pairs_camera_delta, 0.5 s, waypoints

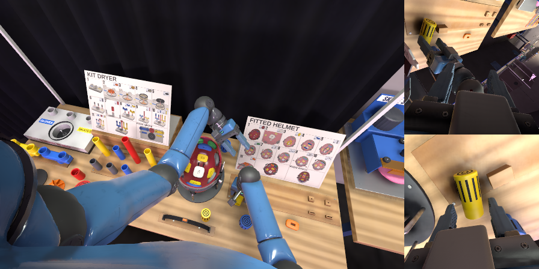R 172 279 908, 1 56 83, 86 42 -29, 57. L 151 59 796, 64 74 22, 69 -43 -58, 59. Base. Head 14 56. Camera 971, 0 -56 -83

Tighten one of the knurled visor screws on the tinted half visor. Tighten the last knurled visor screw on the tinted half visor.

R: position x=+0 y=+21 z=+30 rotation rx=+0.1 ry=+0.0 rz=+0.0 | L: position x=+0 y=+0 z=+0 | base forward=+0 left=+0 turn_left=+0.0 | head pan=-0.1 tilt=+0.0
